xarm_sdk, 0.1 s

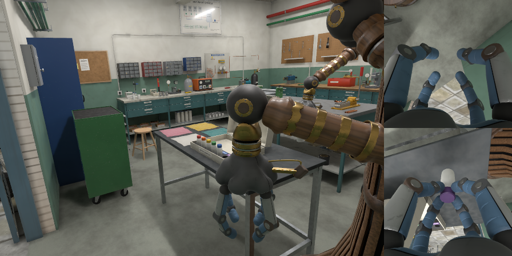R 311 -464 184, 11 13 -99, -10 99 12, 25, tips 0 -23 179, 22 0 179, 0 22 179, -23 -1 178. L 230 623 230, 0 0 -100, -90 44 0, 56, tips 0 37 179, 38 0 179, 0 -38 179, -38 0 179. Base. Camera 53 1057 590, 57 -78 -26, -82 -58 -5
right.set_servo_cartesian([310.9, -464.5, 183.9, 173.0, 7.0, -175.3])
right.set_gripper_position(108)
right.move_thumb(0.0, -22.8, 178.6)
right.move_index(22.1, 0.0, 178.7)
right.move_middle(0.2, 21.7, 178.9)
right.move_ring(-22.6, -0.5, 178.5)
left.set_servo_cartesian([230.1, 622.7, 229.8, 180.0, 0.2, -115.8])
left.set_gripper_position(243)
left.move_thumb(0.0, 37.5, 178.8)
left.move_index(37.8, 0.2, 179.1)
left.move_middle(0.2, -37.9, 178.6)
left.move_ring(-37.8, -0.4, 179.1)
base.move(0.0, 0.0, 0.0)

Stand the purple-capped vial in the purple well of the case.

right.set_servo_cartesian([330.0, -419.4, 183.6, 173.0, 7.0, -183.8])
right.set_gripper_position(43)
right.move_thumb(0.0, -10.6, 172.5)
right.move_index(4.4, 0.2, 168.9)
right.move_middle(0.2, 3.7, 169.2)
right.move_ring(-5.1, -0.3, 169.5)
left.set_servo_cartesian([230.1, 622.7, 229.7, 180.0, 0.1, -115.8])
left.move_thumb(0.0, 38.1, 178.7)
left.move_index(38.6, 0.2, 179.1)
left.move_middle(0.2, -37.2, 178.5)
left.move_ring(-38.4, -0.4, 179.1)
base.move(0.1, -0.1, 0.0)
